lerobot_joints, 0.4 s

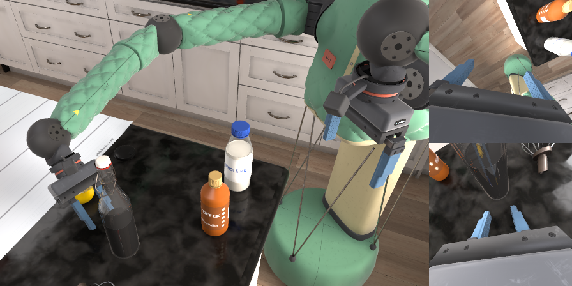R joints 91 7 -95 55 -46 72 -77, 919 206 41, -30 60 -74, 89 45 1, 44. L joints 7 116 15 124 123 -93 37, 506 461 307, 0 0 -100, 0 -100 0, 110. Torso joints 593. Camera 881 780 705, -29 -70 -65, -93 38 1
{"right_j1.pos": 90.6, "right_j2.pos": 6.9, "right_j3.pos": -95.0, "right_j4.pos": 55.3, "right_j5.pos": -46.1, "right_j6.pos": 72.2, "right_j7.pos": -76.6, "right_grip.pos": 40, "left_j1.pos": 7.2, "left_j2.pos": 115.6, "left_j3.pos": 14.7, "left_j4.pos": 124.0, "left_j5.pos": 123.0, "left_j6.pos": -92.6, "left_j7.pos": 36.6, "left_grip.pos": 100, "t1.pos": 593.0}

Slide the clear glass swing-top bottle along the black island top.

{"right_j1.pos": 90.4, "right_j2.pos": 6.6, "right_j3.pos": -95.0, "right_j4.pos": 55.4, "right_j5.pos": -46.4, "right_j6.pos": 71.7, "right_j7.pos": -76.3, "right_grip.pos": 40, "left_j1.pos": 7.1, "left_j2.pos": 115.6, "left_j3.pos": 14.7, "left_j4.pos": 123.9, "left_j5.pos": 123.0, "left_j6.pos": -92.6, "left_j7.pos": 36.5, "left_grip.pos": 100, "t1.pos": 592.9}
